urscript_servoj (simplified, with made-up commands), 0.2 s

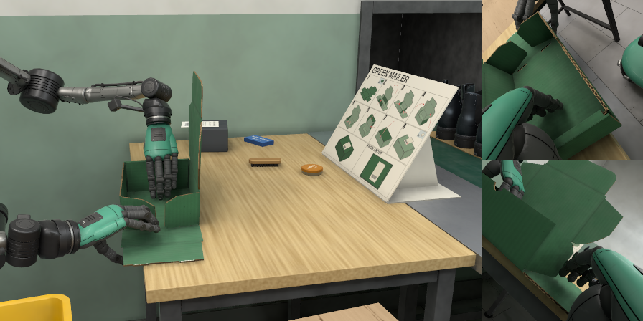R joints -34 8 6 120 108 -19 -100, 392 -203 751, 67 21 -71, 68 21 70, 67, tips 15 6 125, 21 88 126, 4 88 125, -12 89 122, -27 89 109. L joints 55 26 -54 84 74 -82 -59, 489 55 778, 4 16 -99, 20 97 16, 96, tips 15 12 123, 20 -101 126, 4 -106 126, -13 -107 121, -27 -102 104. Torso joints 227. Base. Camera 231 -1189 1211, 34 89 -29, 93 -36 0
right: servoj([-0.5924, 0.1479, 0.1131, 2.1014, 1.8788, -0.3246, -1.7384])
right: rq_move(76)
right: set_thumb([0.015, 0.006, 0.125])
right: set_index([0.021, 0.088, 0.126])
right: set_middle([0.004, 0.088, 0.125])
right: set_ring([-0.012, 0.089, 0.122])
right: set_little([-0.027, 0.089, 0.109])
left: servoj([0.9566, 0.4586, -0.9406, 1.4647, 1.2930, -1.4308, -1.0357])
left: rq_move(0)
left: set_thumb([0.015, 0.012, 0.123])
left: set_index([0.020, -0.101, 0.126])
left: set_middle([0.004, -0.106, 0.126])
left: set_ring([-0.013, -0.107, 0.121])
left: set_little([-0.027, -0.102, 0.104])
set_torso([0.227])
set_base([0.000, 0.000, 0.0000])

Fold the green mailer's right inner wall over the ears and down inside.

right: servoj([-0.5389, 0.2178, 0.0974, 2.0701, 1.8607, -0.3232, -1.6707])
right: set_thumb([0.015, 0.006, 0.124])
right: set_index([0.021, 0.087, 0.126])
right: set_ring([-0.012, 0.088, 0.122])
right: set_little([-0.027, 0.090, 0.109])
left: servoj([0.9505, 0.4528, -0.9442, 1.4447, 1.2917, -1.4220, -1.0524])
left: set_index([0.021, -0.105, 0.124])
left: set_middle([0.004, -0.107, 0.126])
left: set_ring([-0.012, -0.106, 0.122])
left: set_little([-0.028, -0.104, 0.102])
